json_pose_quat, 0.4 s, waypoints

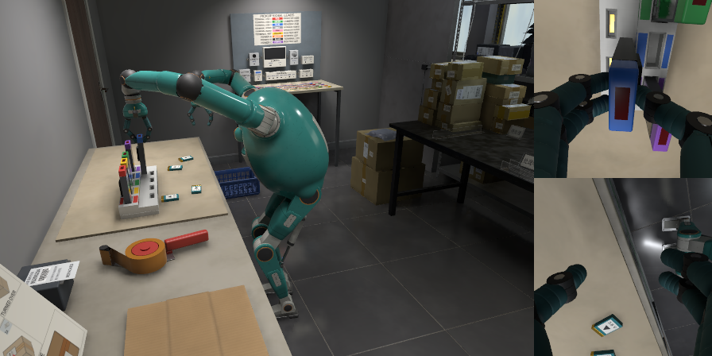R 363 -295 141, 1 1 -100, -99 11 -1, 65, tips 0 -42 145, 12 41 147, -12 41 147. L 564 202 210, 0 0 -100, 98 19 0, 15, tips 0 16 144, 12 -16 146, -12 -16 146. Base. Camera 160 1725 637, -6 -92 -38, -100 8 -3
{"right": {"position": [0.363, -0.295, 0.141], "rotation": [0.005, -0.669, 0.744, -0.001], "gripper": 0.065, "thumb": [0.000, -0.042, 0.145], "index": [0.012, 0.041, 0.147], "middle": [-0.012, 0.041, 0.147]}, "left": {"position": [0.564, 0.202, 0.210], "rotation": [0.002, -0.635, -0.773, -0.001], "gripper": 0.015, "thumb": [0.000, 0.016, 0.144], "index": [0.012, -0.016, 0.146], "middle": [-0.012, -0.016, 0.146]}, "base": [0.000, 0.000, 0.000]}

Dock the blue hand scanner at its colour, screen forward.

{"right": {"rotation": [0.005, -0.669, 0.743, 0.000], "gripper": 0.067, "index": [0.012, 0.040, 0.147], "middle": [-0.012, 0.040, 0.147]}, "left": {"position": [0.584, 0.208, 0.211], "rotation": [0.003, -0.636, -0.772, 0.001], "gripper": 0.000, "thumb": [0.000, -0.012, 0.129], "index": [0.012, 0.006, 0.136], "middle": [-0.012, 0.008, 0.135]}}
